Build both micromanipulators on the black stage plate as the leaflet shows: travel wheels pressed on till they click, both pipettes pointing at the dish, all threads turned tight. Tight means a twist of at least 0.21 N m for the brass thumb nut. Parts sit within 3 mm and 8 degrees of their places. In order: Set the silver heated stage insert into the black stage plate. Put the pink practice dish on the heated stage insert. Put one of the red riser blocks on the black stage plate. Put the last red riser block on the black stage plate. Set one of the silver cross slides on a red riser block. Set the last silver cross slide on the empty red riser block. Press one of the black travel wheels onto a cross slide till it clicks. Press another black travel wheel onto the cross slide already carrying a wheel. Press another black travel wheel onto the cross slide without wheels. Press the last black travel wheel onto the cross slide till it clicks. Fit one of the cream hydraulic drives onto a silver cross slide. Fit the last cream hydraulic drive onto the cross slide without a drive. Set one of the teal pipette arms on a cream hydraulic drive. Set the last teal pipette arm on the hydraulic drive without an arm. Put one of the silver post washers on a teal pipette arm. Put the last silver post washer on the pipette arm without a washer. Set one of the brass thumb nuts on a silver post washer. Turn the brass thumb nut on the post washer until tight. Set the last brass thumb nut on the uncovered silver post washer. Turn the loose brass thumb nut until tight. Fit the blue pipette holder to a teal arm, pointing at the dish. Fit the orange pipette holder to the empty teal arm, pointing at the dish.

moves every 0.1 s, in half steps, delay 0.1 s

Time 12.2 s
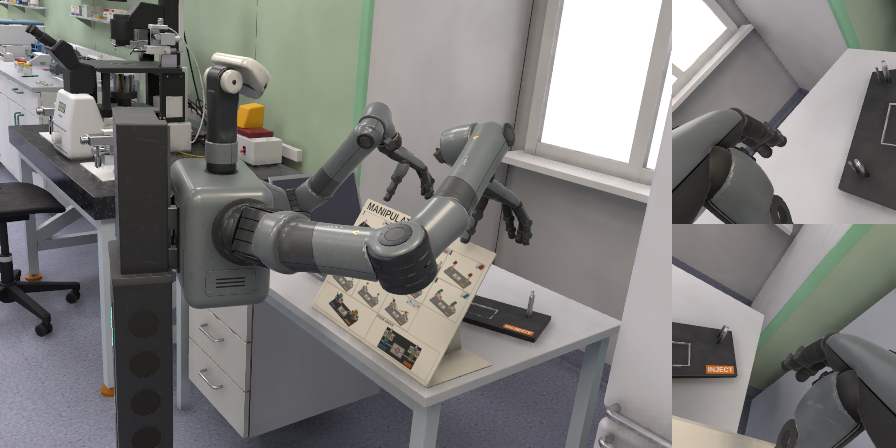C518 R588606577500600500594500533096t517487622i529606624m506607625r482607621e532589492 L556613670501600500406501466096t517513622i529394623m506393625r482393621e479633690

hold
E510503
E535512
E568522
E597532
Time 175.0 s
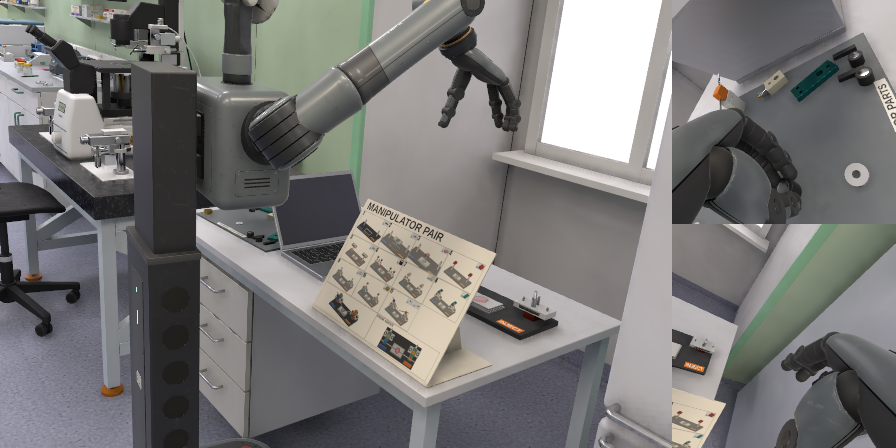C518 R566544554500600500596500529096t517487622i529606623m506607625r482607621e485547504 L443657791500600501410499543012t517466622i525439624m506436624r487459558e398558736

L570390487i499514495m500515494r500499499
L583398483t503475490
L593410475497496499500
L598420468499494498500t503476490m500514494r500499499
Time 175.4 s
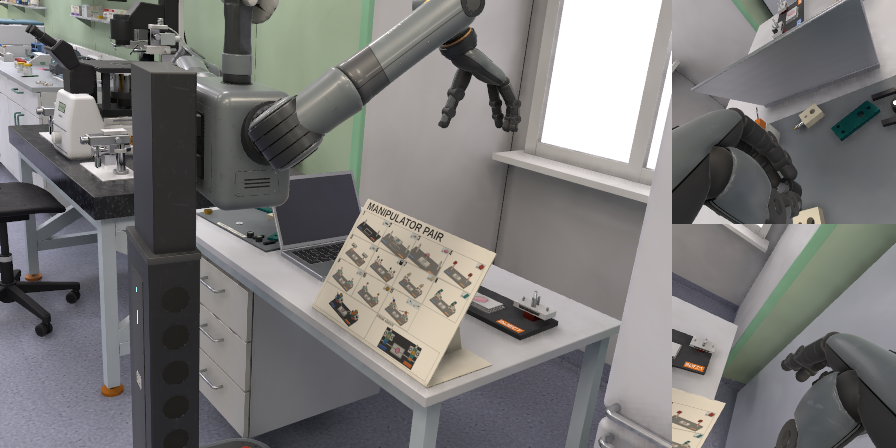C518 R566545553500600500596500529096t517487622i529606623m506607625r482607621e485547504 L459634788499600501410499543012t517466622i525439624m506437624r487458557e401544734

L602428462500494500500i499513495m500513494
L607436455500492500500t503477491
L609444449499492498500
L610452442499492498500
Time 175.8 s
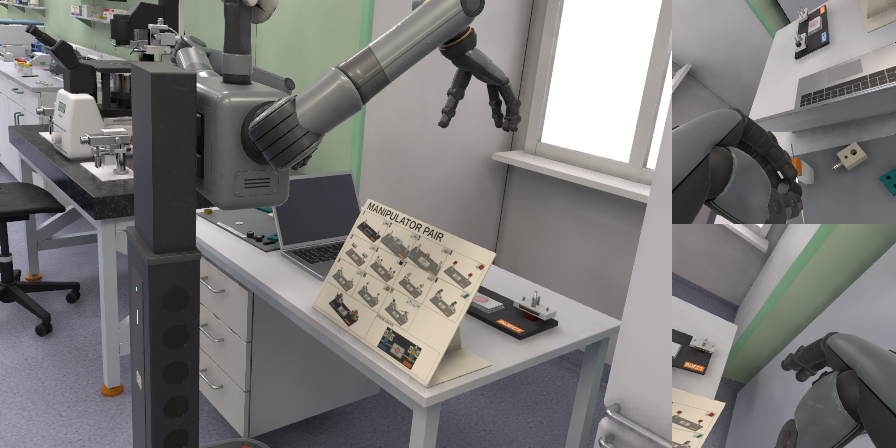C518 R566545553500600500596500529096t517487622i529606623m506607625r482607621e485547504 L484618778499600501407499537012t517466622i525439624m506437624r486457556e402540734

L610458438500490500500t503476490
L609464436500490500500
L609470432499490498500
L608478425499490498500
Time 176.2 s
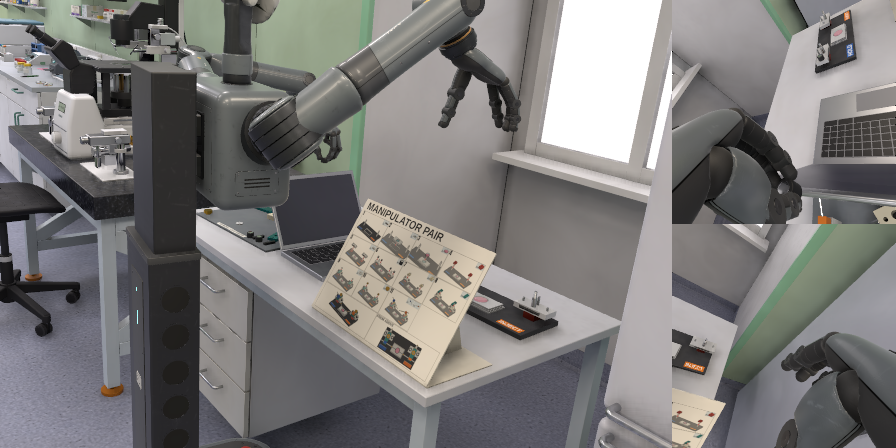C518 R566544553500600500596500529096t517487622i529606623m506607625r482607621e485547504 L505610766499600501405499531012t517466622i525439624m506437624r486457556e405551738

L606484422499488498500
L604488418500488500500
L603494415500488500500
L601500411501488497500
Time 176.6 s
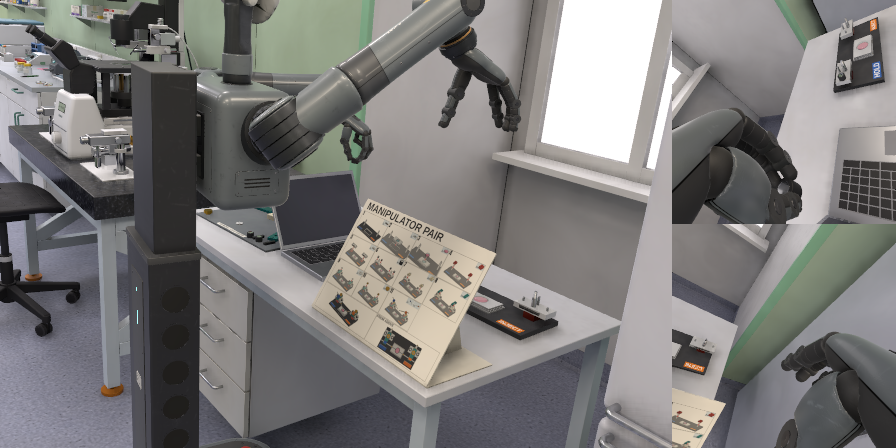C518 R566544553500600500596500529096t517487622i529606623m506607625r482607621e485547504 L528606748499600500403499523012t517466622i525439624m506437624r486457556e420564743

L596506411501490497500t503475490m500514493
L595512409500490500500
L594518407500488500500
L592524407500488500500e597532483
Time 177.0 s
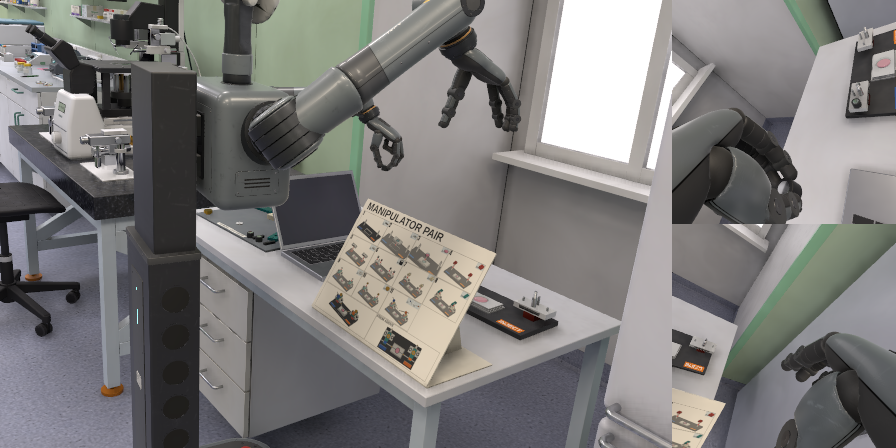C518 R566544553500600500596500529096t517487622i529606623m506607625r482607621e485547504 L550607729500600500401500515012t517467622i525439624m506437624r486457556e440574742

L587528407500488500500
L585534406502488499500
L583542407502490499500
L580550406500490500500
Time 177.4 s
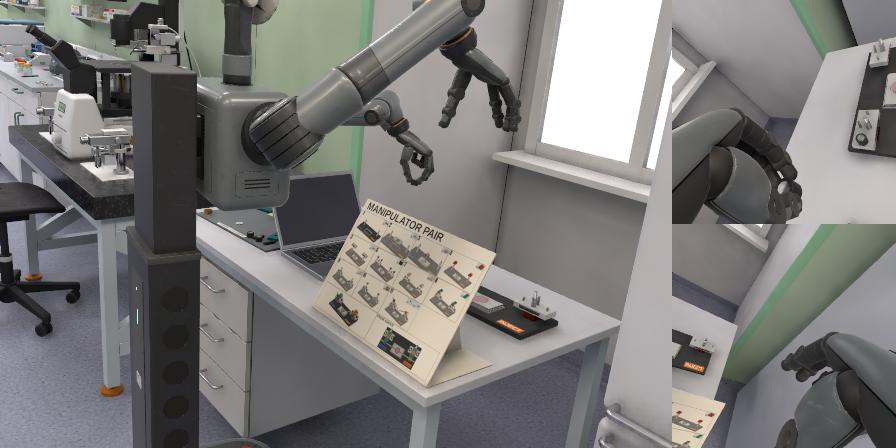C518 R566545553500600500596500529096t517487622i529606623m506607625r482607621e485547504 L569613708500600500400500507012t517467623i525439624m506437624r486457556e462580735

L578558407500490500500
L575566408500490500500
L569572411499492498500
L563584417501492497500e562526424
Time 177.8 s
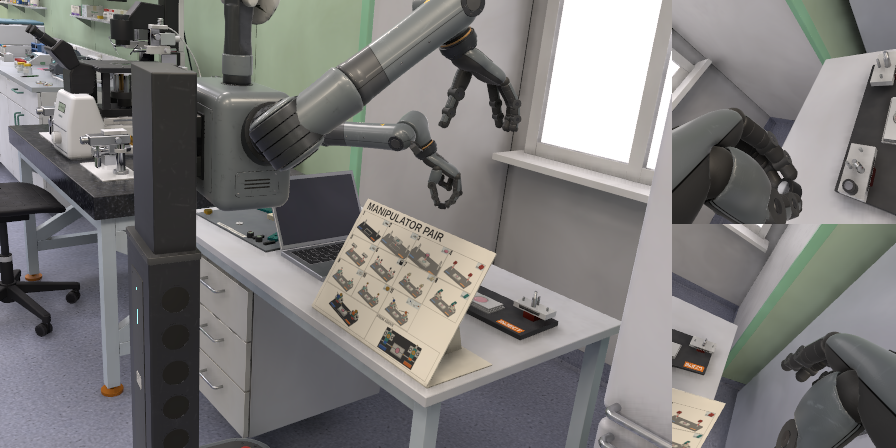C518 R566545553500600500596500529096t517487622i529606623m506607625r482607621e485547504 L586624687500600500400500500012t517467623i525439624m506437624r486457556e480587720

L558594424502492499500
L548602435500492500500
L537606450500494500500
L521596471502496499500e519524444
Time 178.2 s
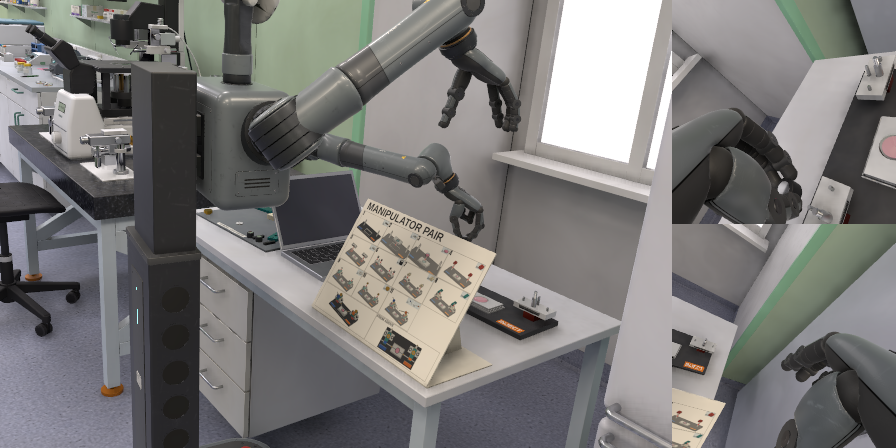C518 R566545553500600500596500529096t517487622i529606623m506607625r482607621e485547504 L599646670500600500400500494012t517467623i525439624m506437624r486457556e490592702

L508574489e509514469
L500544500499498498500e502508486
Le498504496
hold
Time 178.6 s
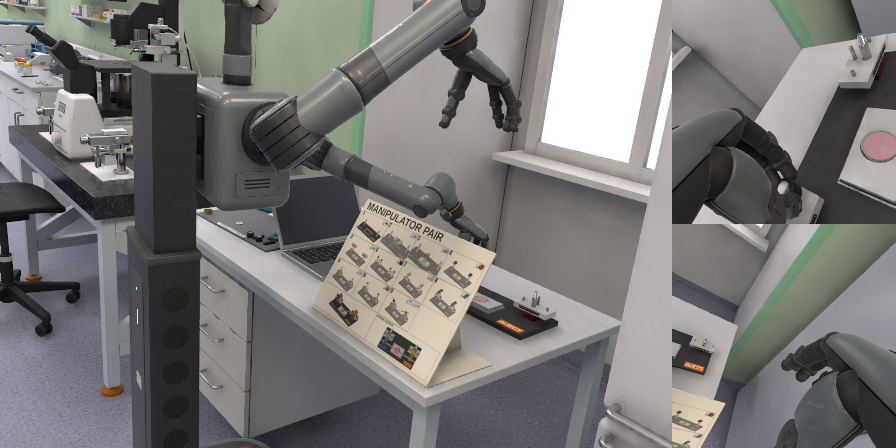C518 R566544553500600500596500529096t517487622i529606623m506607625r482607621e485547504 L601656668500600500400500493012t517467623i525439624m506437624r486457556e491594697

hold
hold
hold
L503500505501498502500
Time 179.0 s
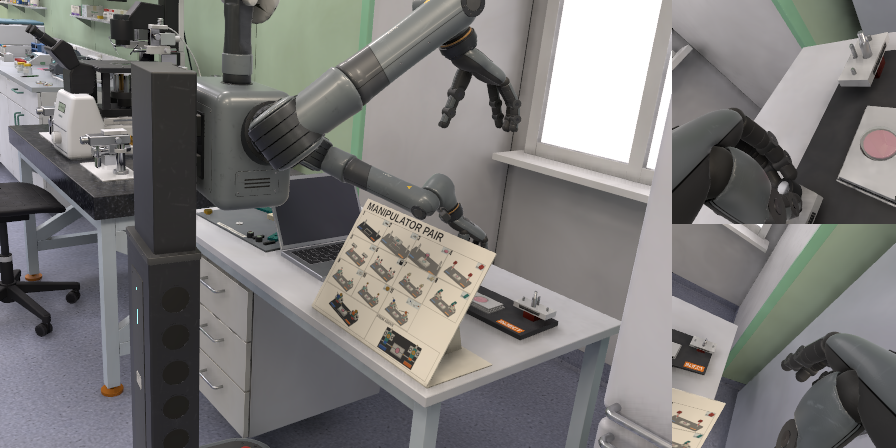C518 R566545553500600501596500529096t517487622i529606623m506607625r482607621e485547504 L600656668501600500400501493012t517467623i525439624m506437624r486457556e491594697

L506500508
L505500506
hold
hold
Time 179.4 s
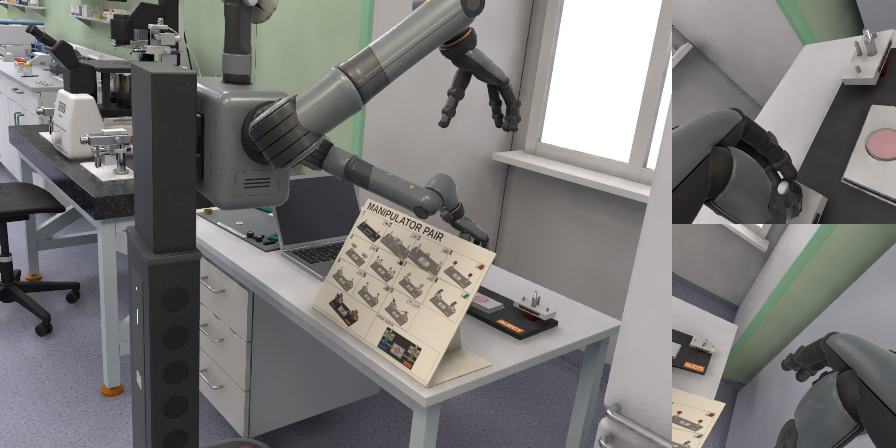C518 R566545553500600500596500529096t517487622i529606623m506607625r482607621e485547504 L601656669500600500400500492012t517467623i525439624m506437624r486457556e492593696

hold
L500500500
L502504499501500497500
L502506499
L500508500
L500508500
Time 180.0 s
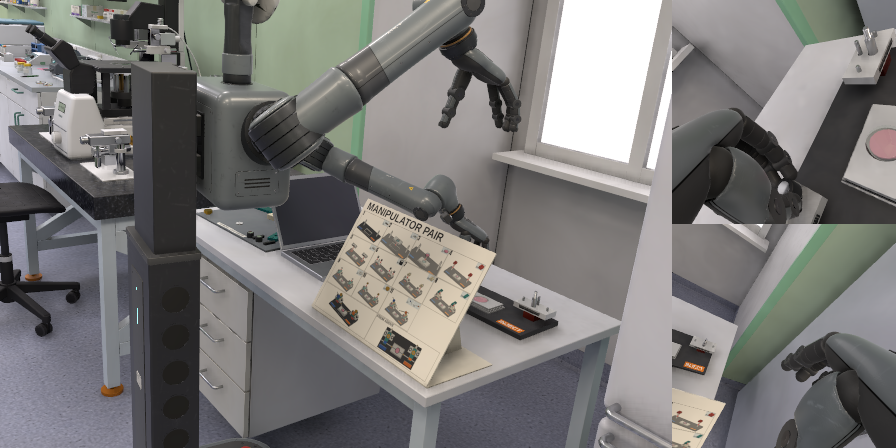C518 R566545553500600501596500529096t517487622i529606623m506607625r482607621e485547504 L602657669501600501400501492012t517467623i525439624m506437624r486457556e492594696

L500510500
L498510501
L498512501
L500500500
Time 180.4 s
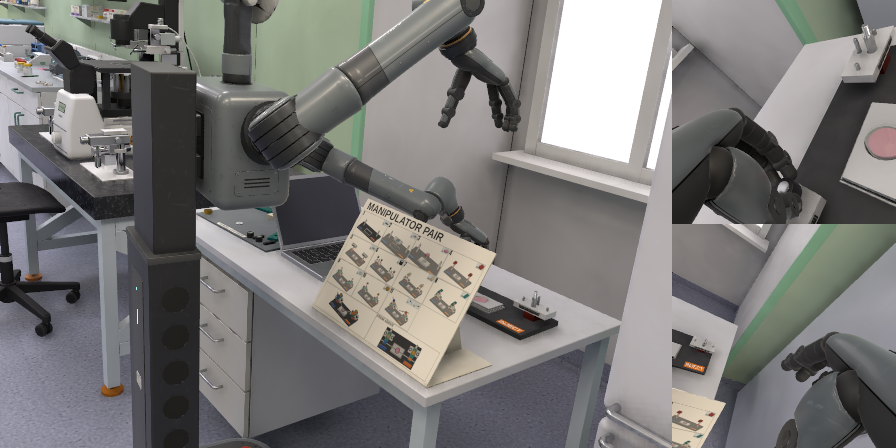C518 R566544553500600501596500529096t517487622i529606623m506607625r482607621e485547504 L602658669501600501400501492012t517467623i525439624m506437624r486457556e492594695

hold
hold
hold
hold
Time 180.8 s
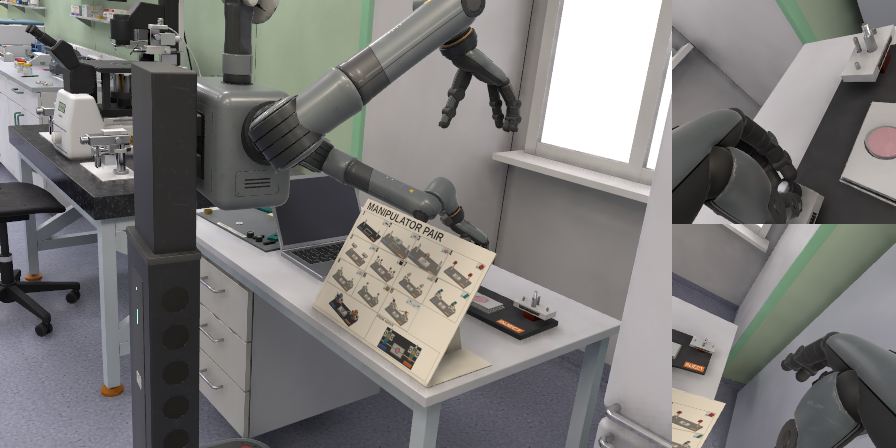C518 R566545553500600500596500529096t517487622i529606623m506607625r482607621e485547504 L602658669501600501400501492012t517467623i525439624m506437624r486457556e492594695

hold
L498500501
L498504501
L500508500
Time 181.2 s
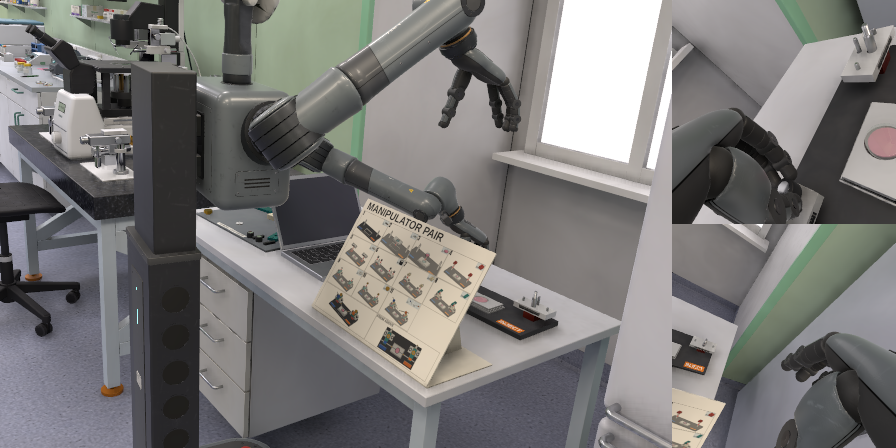C518 R566545553500600501596500529096t517487622i529606623m506607625r482607621e485547504 L601658669501600501400501492012t517467623i525439624m506437624r486457556e492594695

L500508500
L500508500
L500508500
L500508500
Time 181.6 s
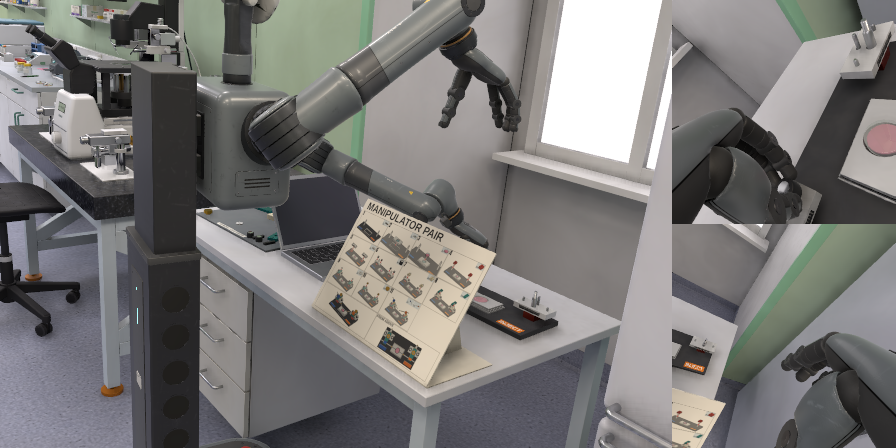C518 R566545553500600501596500529096t517487622i529606623m506607625r482607621e485547504 L602660669501600501400501492012t517467623i525439624m506438623r486457556e492595694

L498508501t503474489i499513495m500514493
L498508501
hold
Lt503472488i499514495m500515493
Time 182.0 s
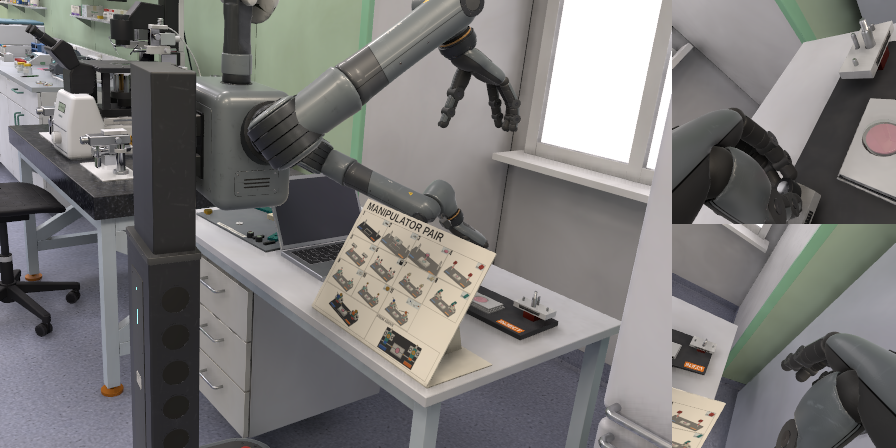C518 R566545553500600501596500529096t517487622i529606623m506607625r482607621e485547504 L602660669501600501400501492012t517467623i525439624m506438623r486457556e492595694

L499504503
hold
hold
L501502502
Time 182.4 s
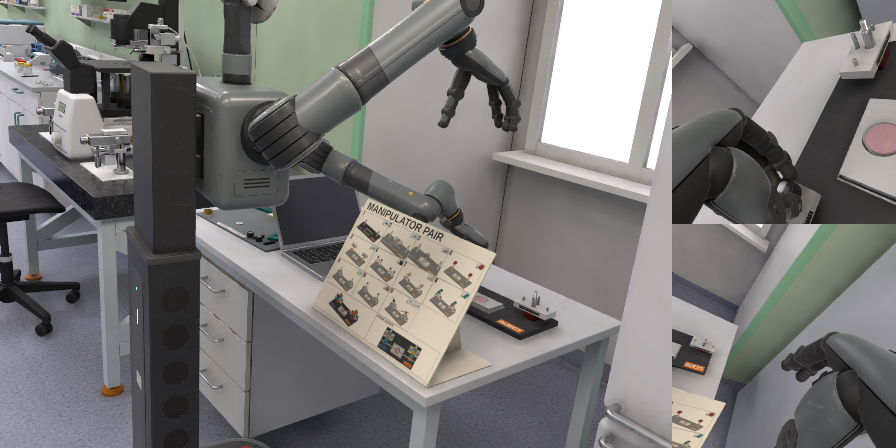C518 R566545553500600501596500529096t517487622i529606623m506607625r482607621e485547504 L602660669501600501400501492012t517467623i525439624m506438623r486457556e492595694

hold
L499502498
L497500499
L498504501t504473489i499513495m500514494
hold
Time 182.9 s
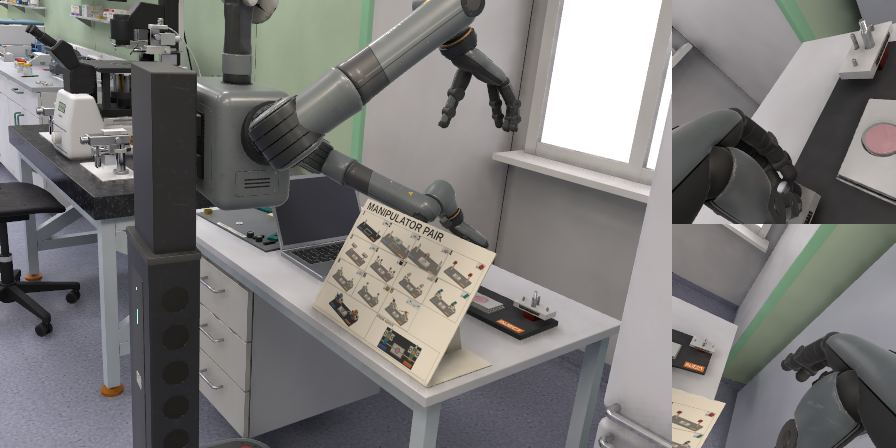C518 R566545553500600501596500529096t517487622i529606623m506607625r482607621e485547504 L601660669501600501400501492012t517467623i525439624m506438623r486457556e492595694

L500506500
L498508501
hold
L502508499
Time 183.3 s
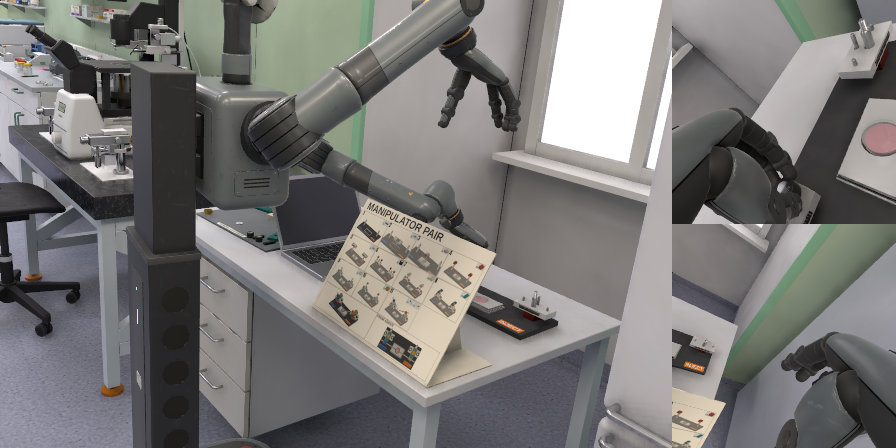C518 R566544553500600501596500529096t517487622i529606623m506607625r482607621e485547504 L601660669501600501400501492012t517467623i525439624m506437623r486457556e492595694

hold
L500510500
hold
hold
L499508503
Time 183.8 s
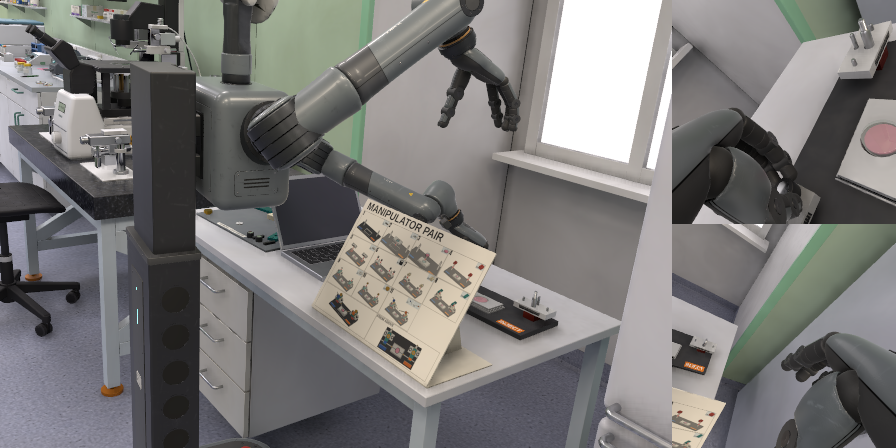C518 R566544553500600501596500529096t517487622i529606623m506607625r482607621e485547504 L602660669501600501400501492012t517467623i525439624m506438623r486457556e492595694

L499508503501500502500
hold
L498506501t503474489
L499504503
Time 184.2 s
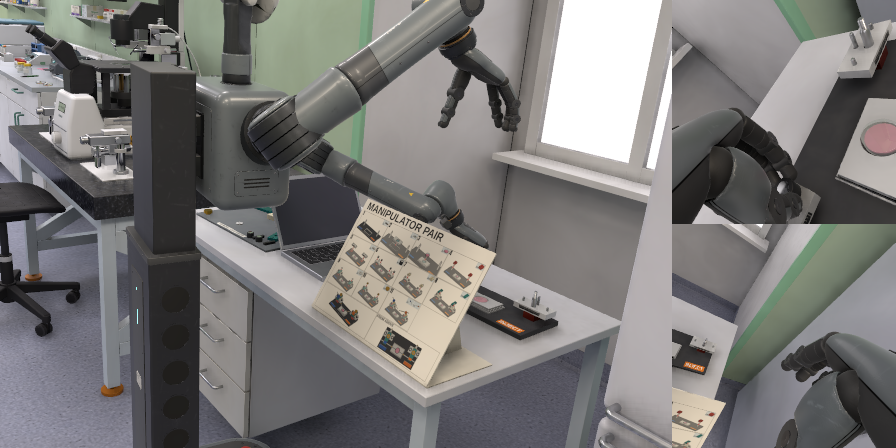C518 R566544553500600501596500529096t517487622i529606623m506607625r482607621e485547504 L601660669501600501400501492012t517467623i525439624m506437623r486457556e492595694

L502506504
L502504504
L500502500
hold
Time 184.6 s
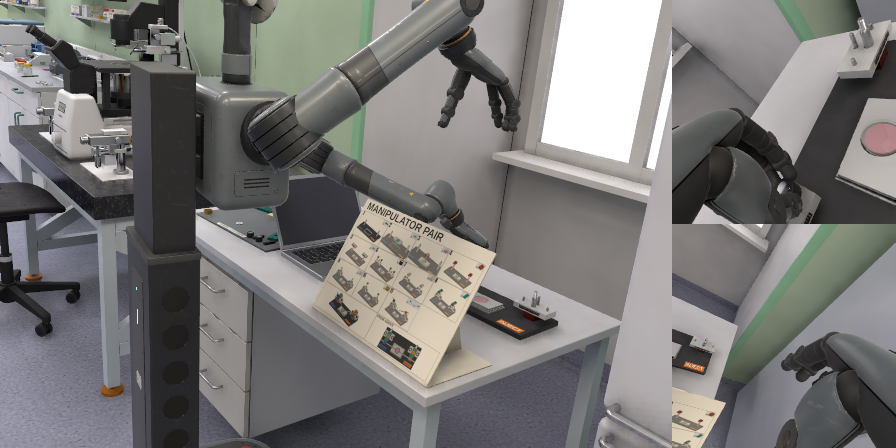C518 R566544553500600501596500529096t517487622i529606623m506607625r482607621e485547504 L601660669501600501400501492012t517467623i525439624m506438623r486457556e492595693

L501500502
L500500500
L499504498
L499506498
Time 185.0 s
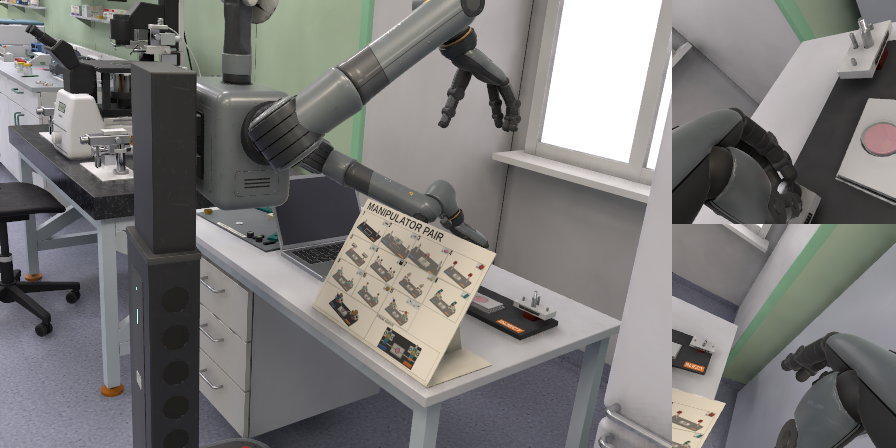C518 R566544553500600501596500529096t517487622i529606623m506607625r482607621e485547504 L601660669501600501400501492012t517467623i525439624m506438623r486457556e492595694

L500506500
L500506500
L497508499
L500506500
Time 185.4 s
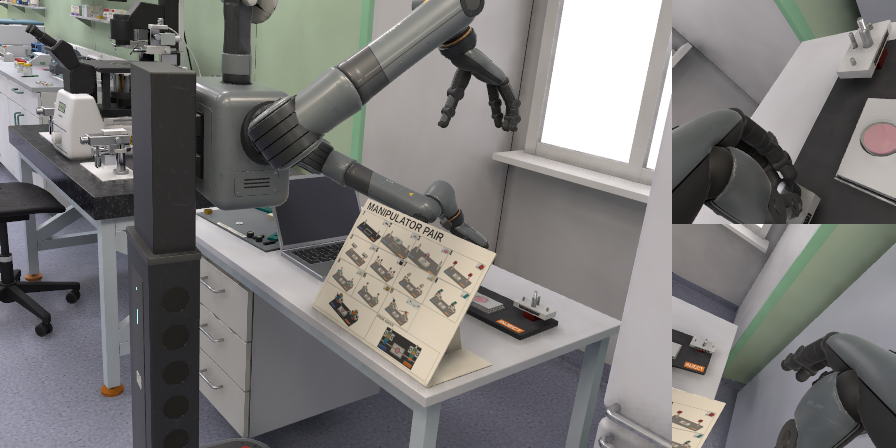C518 R566544553500600501596500529096t517487622i529606623m506607625r482607621e485547504 L601661668501600501400501492012t517467623i525439624m506438623r486457556e492595693

L498504501
L496504502
L496506502
L498508501
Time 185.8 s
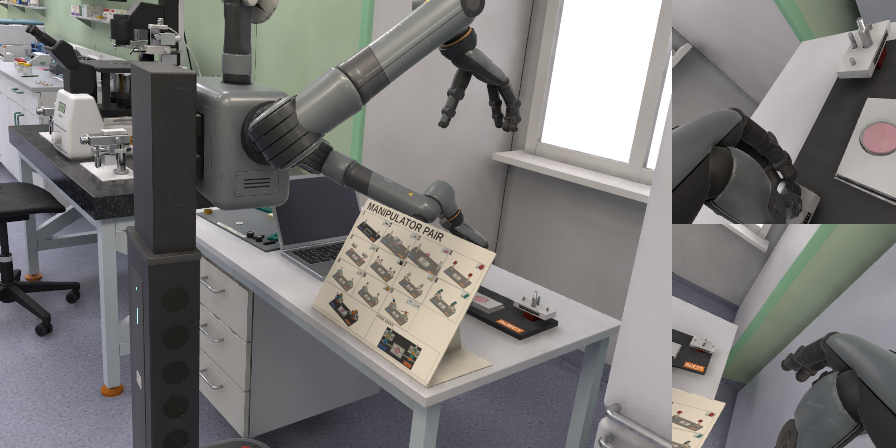C518 R566545553500600501596500529096t517487622i529606623m506607625r482607621e485547504 L601660669501600501400501492012t517467623i525439624m506438623r486457556e492595694

hold
L498510501
L499508503
L498506505
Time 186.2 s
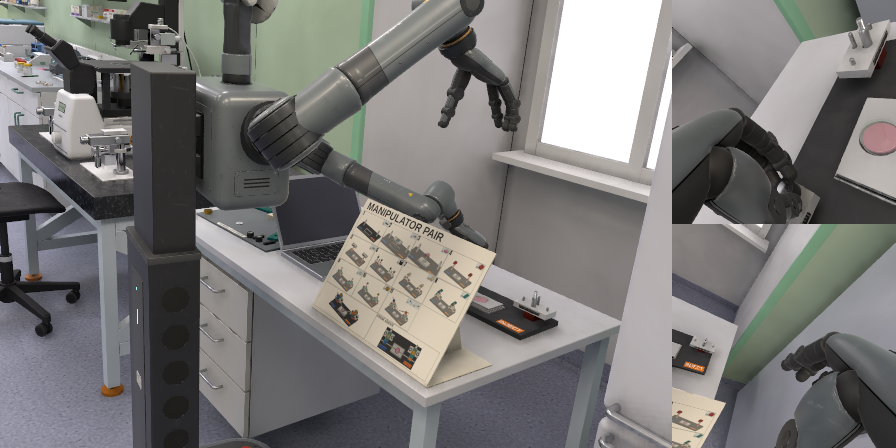C518 R566544553500600501596500529096t517487622i529606623m506607625r482607621e485547504 L601660669501600501400501492012t517467623i525439624m506438623r486457556e492595694

L499506503
L499508503
hold
L499510503
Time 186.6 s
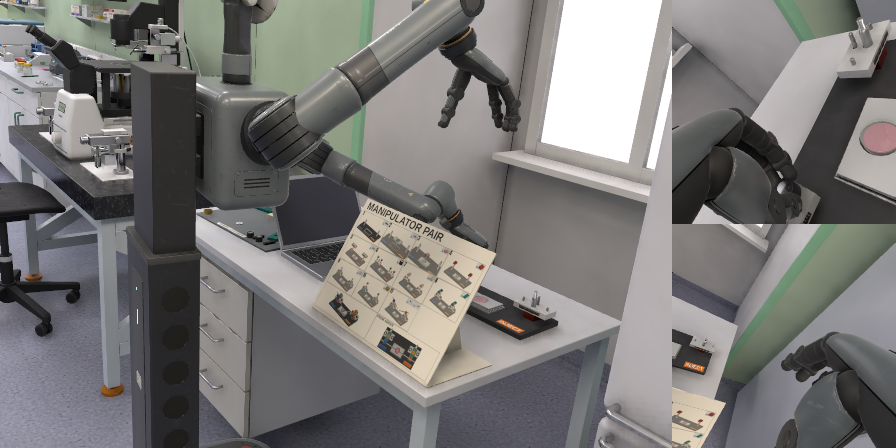C518 R566544553500600501596500529096t517487622i529606623m506607625r482607621e485547504 L601660669501600501400501492012t517467623i525439624m506438623r486457556e492595694

hold
L501508506
L500506504
L499508503
hold
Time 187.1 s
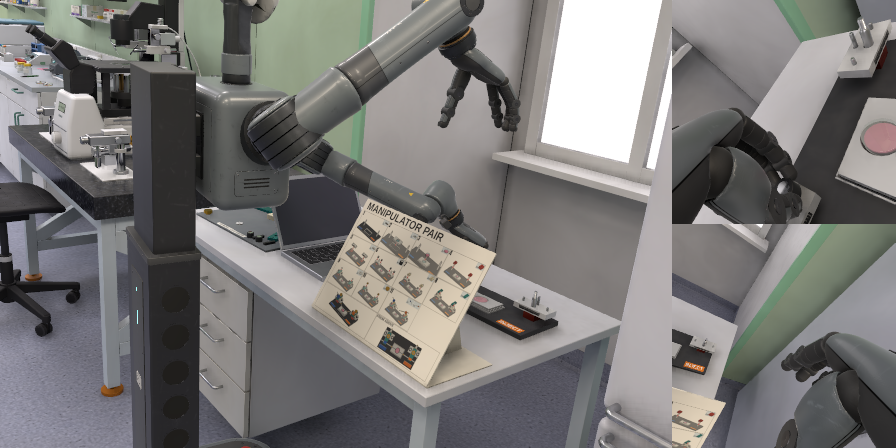C518 R566545553500600501596500529096t517487622i529606623m506607625r482607621e485547504 L601660669501600501400501492012t517467623i525439624m506438623r486457556e492595694

L499510503
hold
L499508503
L502506504
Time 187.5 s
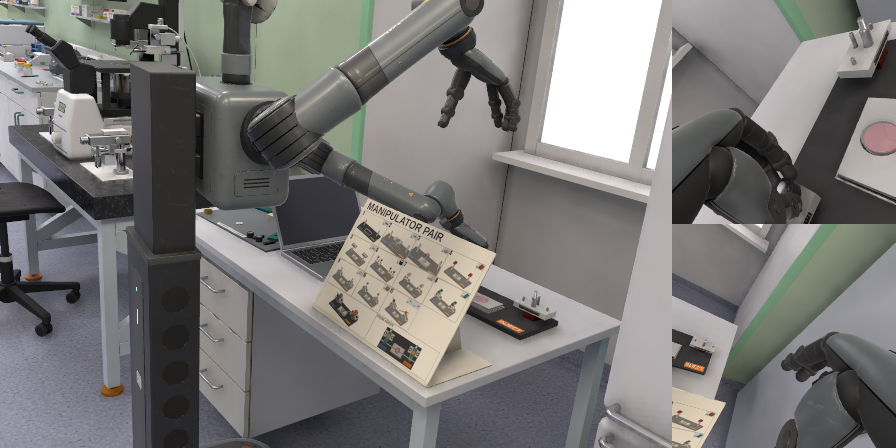C518 R566544553500600501596500529096t517487622i529606623m506607625r482607621e485547504 L601661669501600501400501492012t517467623i525439624m506438623r486457556e492595693

hold
hold
L501508502
hold
L499510503
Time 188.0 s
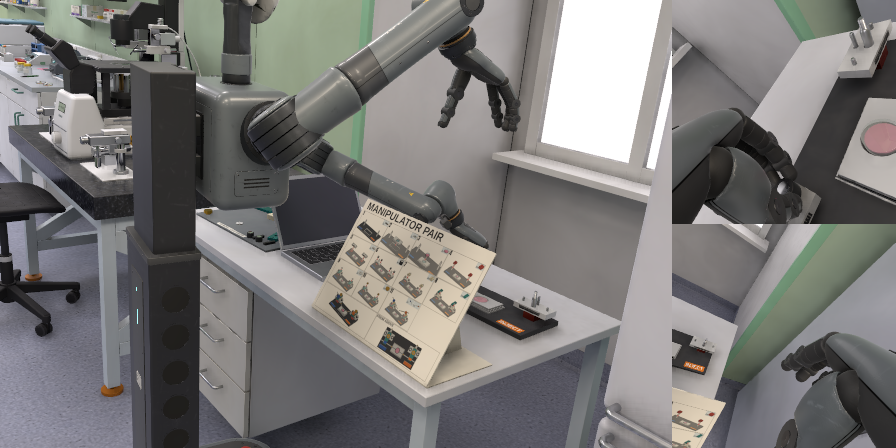C518 R566544553500600501596500529096t517487622i529606623m506607625r482607621e485547504 L602661669501600501400501492012t517467623i525439624m506438623r486457556e492595693

L501508502
L503506501
hold
L500508500
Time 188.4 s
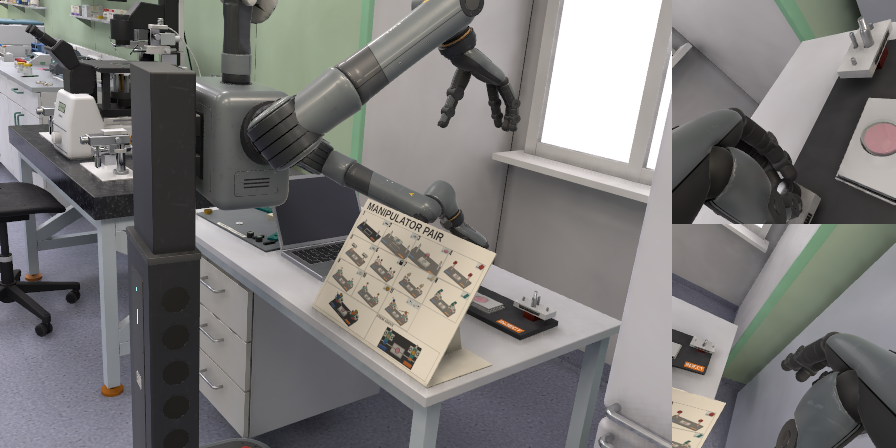C518 R566544553500600501596500529096t517487622i529606623m506607625r482607621e485547504 L602660669501600501400501492012t517467623i525440624m506438623r486457556e492595693

hold
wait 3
L501506497
L503506496
L503504496
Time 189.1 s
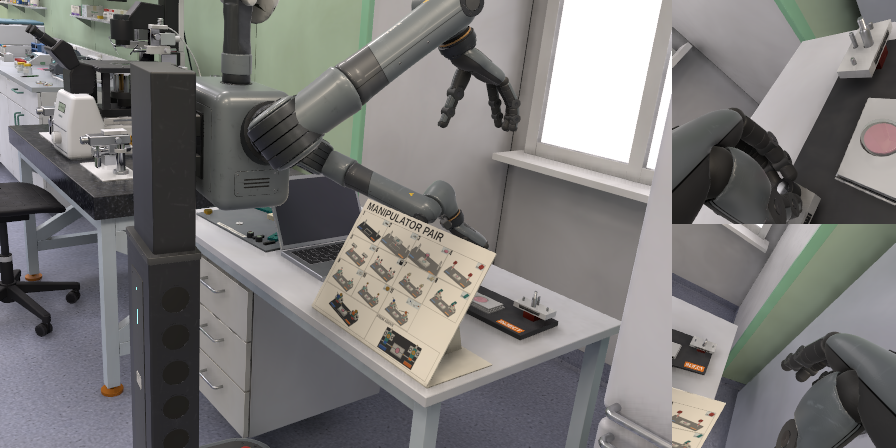C518 R566544553500600501596500529096t517487622i529606623m506607625r482607621e485547504 L602661669501600501400501492012t517467623i525440624m506438623r486457556e492595693

L500502496
L499504498
L499506498
L499506498
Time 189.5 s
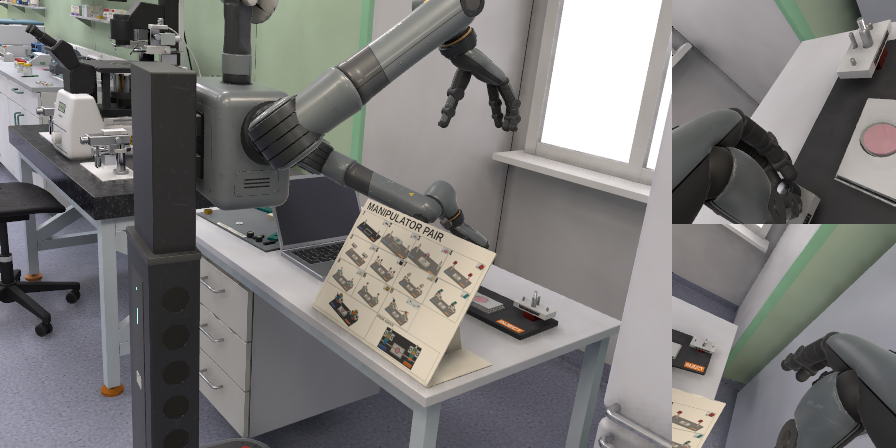C518 R566544553500600500596500529096t517487622i529606623m506607625r482607621e485547504 L602660668501600501400501492012t517467623i525440624m506438623r486457556e492595693

L499508498
L499510498
L498508496
L496506497
L497506499
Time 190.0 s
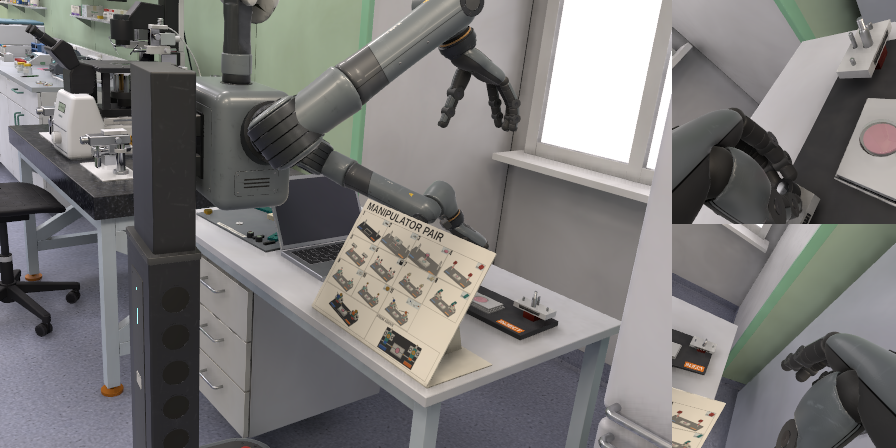C518 R566544553500600500596500529096t517487622i529606623m506607625r482607621e485547504 L601660668501600501400501492012t516467623i525440624m506438623r486457556e492595693

hold
L499508498
L500510500
hold
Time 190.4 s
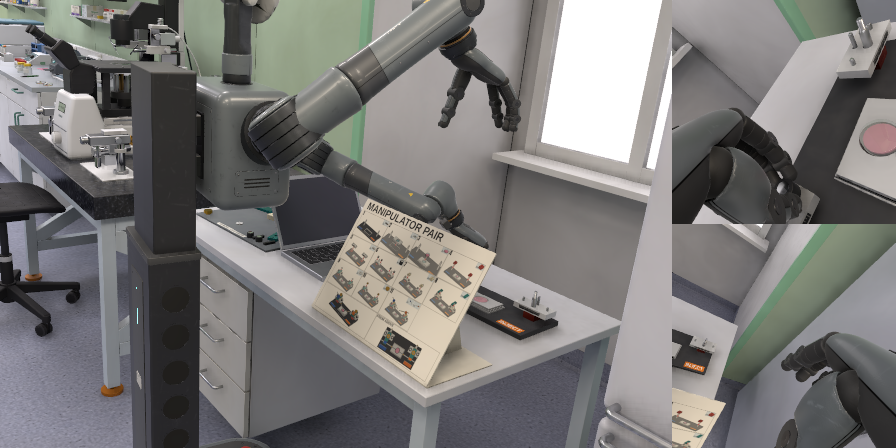C518 R566544553500600501596500529096t517487622i529606623m506607625r482607621e485547504 L601661668501600501400501492012t516467623i525440624m506438623r486457556e492595693

L497508499
L496506500
L494506501
hold
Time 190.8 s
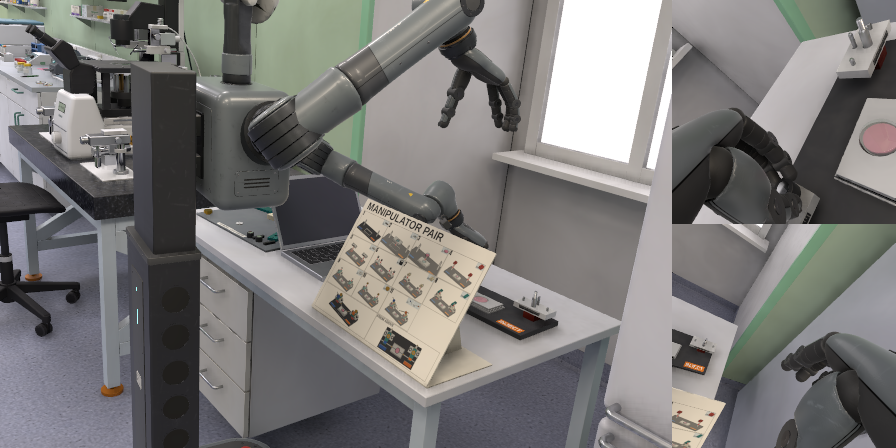C518 R566545553500600501596500529096t517487622i529606623m506607625r482607621e485547504 L601660668501600501400501492012t517467623i525440624m506437623r486457556e491596694

L496504504
hold
L496502504
L496504506
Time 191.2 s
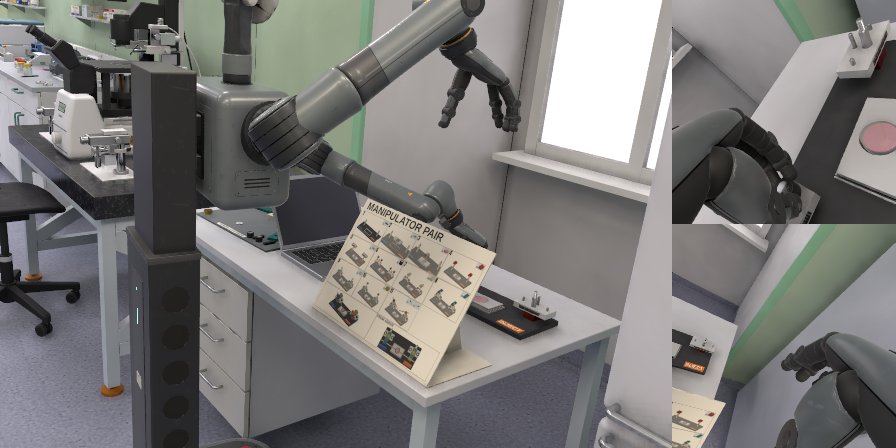C518 R566545553500600501596500529096t517487622i529606623m506607625r482607621e485547504 L601660669501600501400501493012t517467623i525439624m506437623r486457556e491596695

L499504507
L502502508
hold
hold
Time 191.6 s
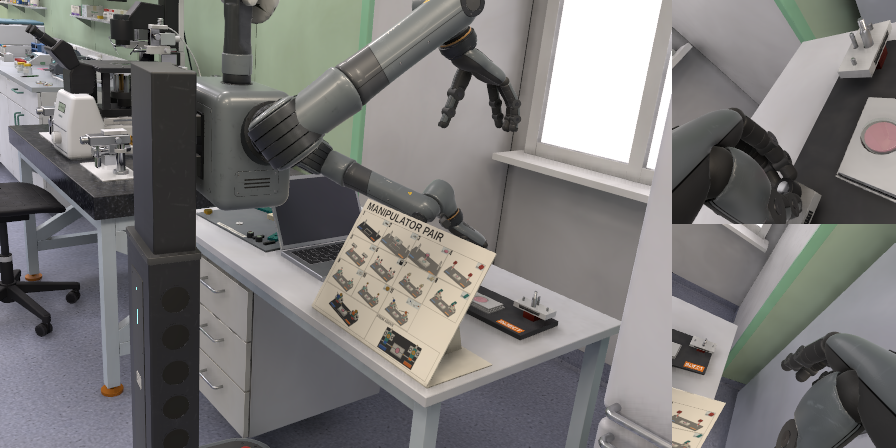C518 R566545553500600501596500529096t517487622i529606623m506607625r482607621e485547504 L601660669501600501400501493012t517467623i525439624m506438623r486457556e491595694

L503502505
L504502507
L501504506
L500506504
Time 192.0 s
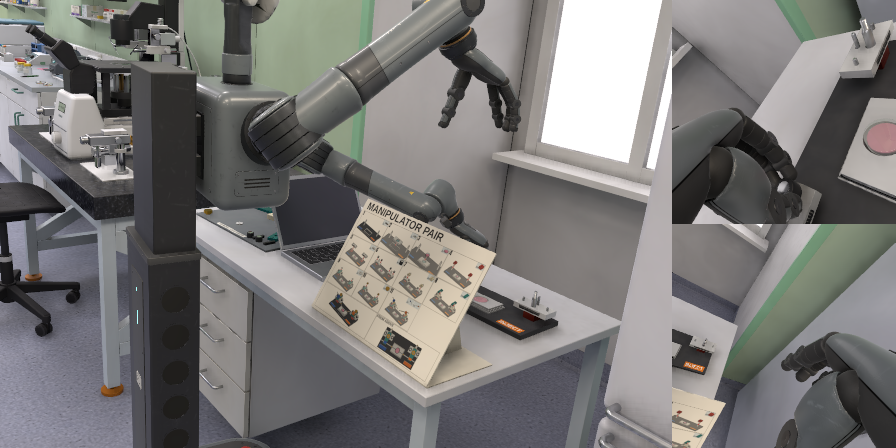C518 R566545553500600501596500529096t517487622i529606623m506607625r482607621e485547504 L602660669501600501400501493012t517467623i525439624m506438623r486457556e492595694

L499508507
L499508507
L501508506
L501506506
L503504505
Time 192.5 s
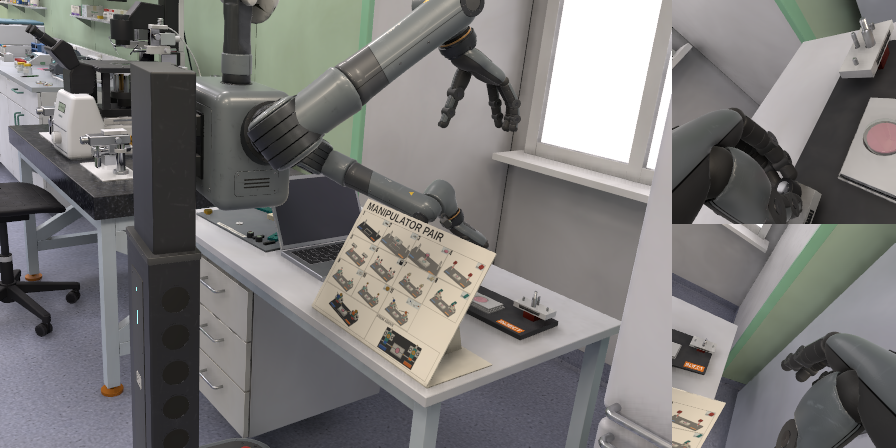C518 R566544553500600501596500529096t517487622i529606623m506607625r482607621e485547504 L602660669501600501400501493012t517467623i525439624m506438623r486457556e492595694

hold
L503502505
L504502503
L501504502
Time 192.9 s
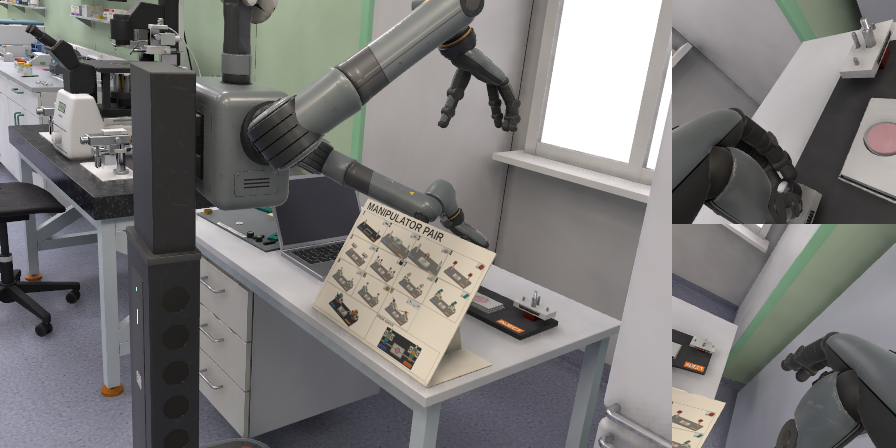C518 R566544553500600501596500529096t517487622i529606623m506607625r482607621e485547504 L602660669501600501400501492012t517467623i525440624m506438623r486457556e492595693

L501506502
L501508502
hold
L501508502
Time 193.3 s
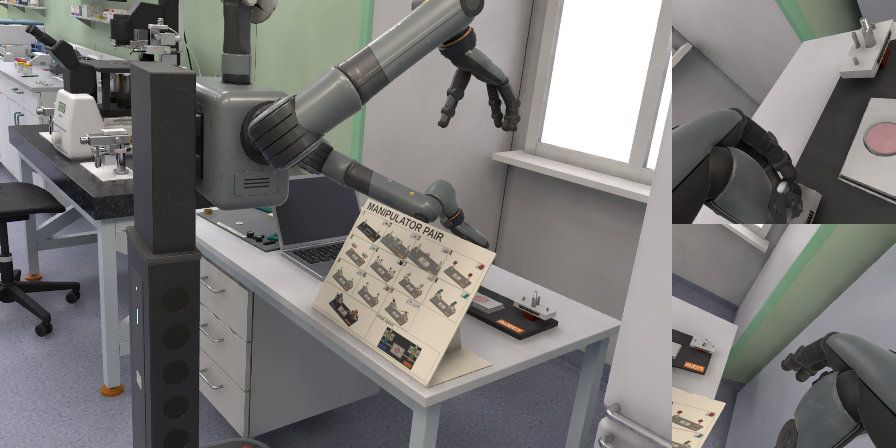C518 R566544553500600501596500530096t517487622i529606623m506607625r482607621e485547504 L602660669501600501400501492012t517467623i525440624m506438623r486457556e492595693

L503506501
L505504497
hold
L504502494t503472488
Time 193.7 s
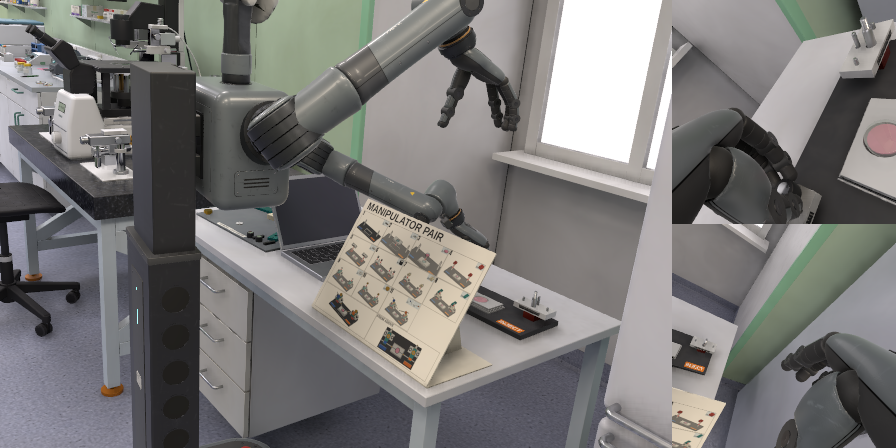C518 R566544553500600500596500530096t517487622i529606623m506607625r482607621e485547504 L602660669501600501400501492012t517468623i525440624m506438623r486457556e492595692

L502502499
L500504500
L500506500
hold
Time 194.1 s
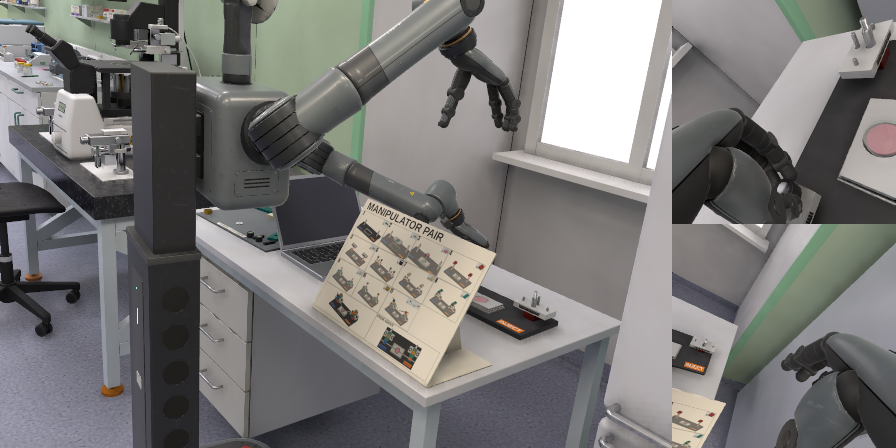C518 R566544553500600501596500529096t517487622i529606623m506607625r482607621e485547504 L602660669501600501400501492012t517468623i525440624m506438623r486457556e492595693

L502508499
L501506497
L500504496
hold
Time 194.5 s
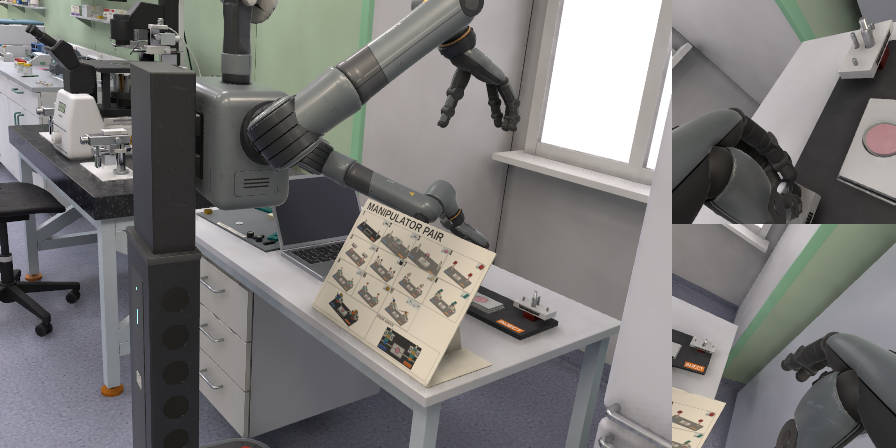C518 R566544553500600500596500529096t517487622i529606623m506607625r482607621e485547504 L602660669501600502400501492012t516468623i525440624m506438623r486457556e492595693

L501506497
L499508498
hold
hold
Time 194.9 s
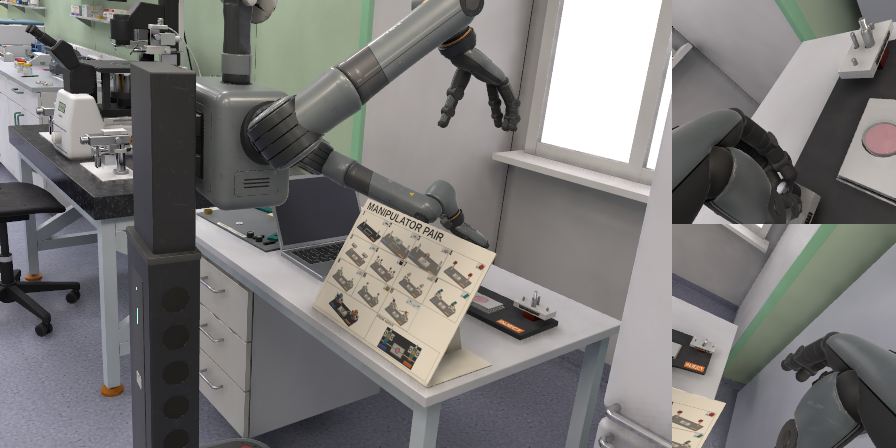C518 R566544553500600501596500529096t517487622i529606623m506607625r482607621e485547504 L602660669501600501400501492012t516467623i525440624m506438623r486457556e492595693

hold
L498506496
hold
hold
L498506501
